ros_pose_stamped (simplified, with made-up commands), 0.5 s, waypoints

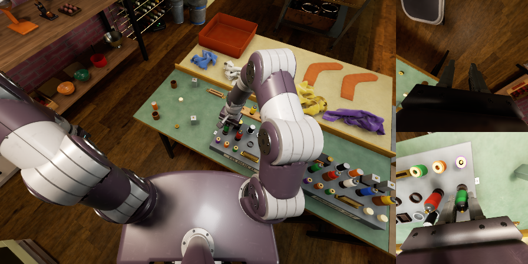R 428 -150 124, 1 0 -100, 49 87 0, 29. L 266 452 227, 0 0 -100, 0 100 0, 34. Base. Head 0 62. Camera 7 1 863, 47 0 -88, 0 -100 0
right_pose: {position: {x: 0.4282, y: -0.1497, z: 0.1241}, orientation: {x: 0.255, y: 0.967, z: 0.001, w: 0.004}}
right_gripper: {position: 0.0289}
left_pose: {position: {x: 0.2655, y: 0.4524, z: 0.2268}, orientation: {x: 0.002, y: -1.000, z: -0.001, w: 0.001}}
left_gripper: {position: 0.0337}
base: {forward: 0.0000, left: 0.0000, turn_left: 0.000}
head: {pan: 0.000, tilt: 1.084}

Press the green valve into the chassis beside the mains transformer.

right_pose: {position: {x: 0.4265, y: -0.1496, z: 0.1013}, orientation: {x: 0.256, y: 0.967, z: 0.001, w: 0.005}}
right_gripper: {position: 0.0189}
left_pose: {position: {x: 0.2639, y: 0.4531, z: 0.2269}, orientation: {x: 0.002, y: -1.000, z: -0.001, w: 0.001}}
base: {forward: 0.0001, left: -0.0001, turn_left: 0.000}
head: {pan: -0.002, tilt: 1.084}
